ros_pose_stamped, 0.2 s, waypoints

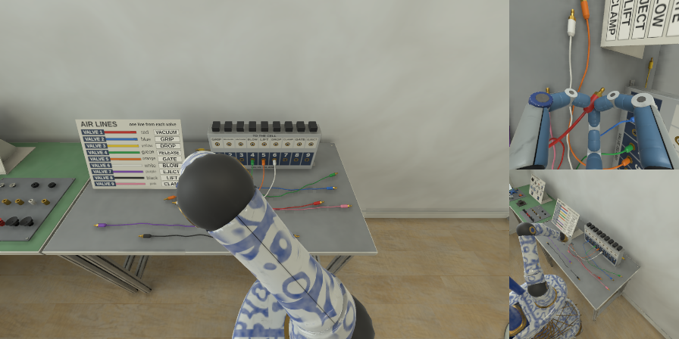R 512 342 938, 48 28 -83, 85 -39 36, 9, tips 0 -15 132, 7 5 128, -12 7 131. Base. Head 0 48. Camera 19 152 1594, 67 0 -74, 0 -100 0
pose: {position: {x: 0.5119, y: 0.3423, z: 0.9384}, orientation: {x: 0.783, y: 0.550, z: 0.289, w: 0.026}}
gripper: {position: 0.0088}
thumb: {thumb_x: 0.0000, thumb_y: -0.0146, thumb_z: 0.1316}
index: {index_x: 0.0072, index_y: 0.0048, index_z: 0.1281}
middle: {middle_x: -0.0121, middle_y: 0.0070, middle_z: 0.1313}
base: {forward: 0.0000, left: 0.0000, turn_left: 0.000}
head: {pan: -0.001, tilt: 0.837}

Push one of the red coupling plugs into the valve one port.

pose: {position: {x: 0.5252, y: 0.3308, z: 0.9370}, orientation: {x: 0.826, y: 0.460, z: 0.321, w: 0.061}}
gripper: {position: 0.0000}
thumb: {thumb_x: 0.0000, thumb_y: -0.0062, thumb_z: 0.1254}
index: {index_x: 0.0062, index_y: 0.0038, index_z: 0.1291}
middle: {middle_x: -0.0017, middle_y: -0.0024, middle_z: 0.1212}
base: {forward: 0.0002, left: 0.0000, turn_left: 0.000}
head: {pan: -0.002, tilt: 0.837}
